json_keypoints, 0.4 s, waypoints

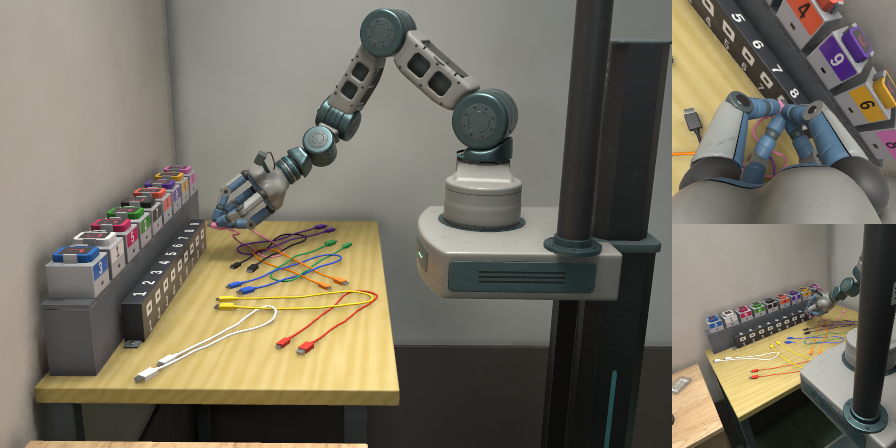R 574 -164 87, 78 33 -54, 33 -94 -10, 12, tips 0 -20 156, 8 0 158, 0 11 159, -8 0 157. Base. Camera 267 1257 479, 5 -96 -27, -100 -5 0
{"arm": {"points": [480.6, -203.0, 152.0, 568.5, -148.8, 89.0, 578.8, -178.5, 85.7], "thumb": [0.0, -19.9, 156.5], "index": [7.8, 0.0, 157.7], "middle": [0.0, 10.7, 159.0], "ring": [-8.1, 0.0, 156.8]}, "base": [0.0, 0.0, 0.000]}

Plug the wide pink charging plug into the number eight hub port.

{"arm": {"points": [490.6, -206.1, 119.0, 585.2, -157.5, 62.5, 590.7, -176.5, 59.0], "thumb": [0.0, -10.7, 152.3], "index": [-9.5, 0.0, 147.5], "middle": [0.0, -9.7, 146.8], "ring": [7.2, 0.0, 147.6]}}
